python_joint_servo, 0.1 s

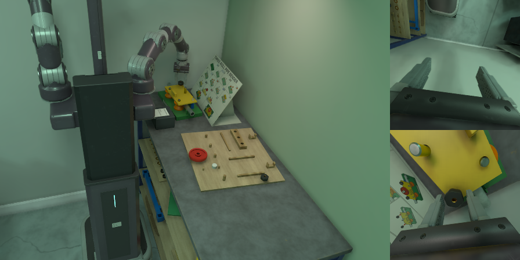R joints 39 63 15 55 0 47 -19, 468 -521 113, -1 0 -100, 34 94 0, 46. L joints 4 7 7 114 0 53 -4, 387 207 366, 0 0 -100, 0 100 0, 94. Torso joints 900. Base. Camera -1322 80 1082, 76 -31 -58, -32 -94 8
right.servo_j([0.681, 1.096, 0.259, 0.964, -0.008, 0.828, -0.330])
right.gripper.move(0.046)
left.servo_j([0.062, 0.119, 0.118, 1.986, 0.000, 0.919, -0.062])
left.gripper.move(0.094)
torso.move(0.900)
base.move(0.000, 0.000, 0.000)

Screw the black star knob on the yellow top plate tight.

right.servo_j([0.681, 1.089, 0.264, 0.970, -0.011, 0.822, -0.824])
